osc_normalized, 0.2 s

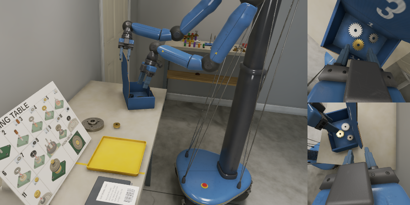R 644 -155 202, 8 66 -75, 99 2 12, 36. L 531 20 103, 29 15 -94, 47 -88 1, 54. Base. Camera 590 1351 666, -9 -89 -45, -100 7 6

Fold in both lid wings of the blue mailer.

[0.000, 0.000, 0.000, 0.000, 0.000, 0.000, 0.23, -0.002, 0.094, 0.128, 0.006, -0.058, -0.189, 0.22, 0.000, 0.000, 0.000]
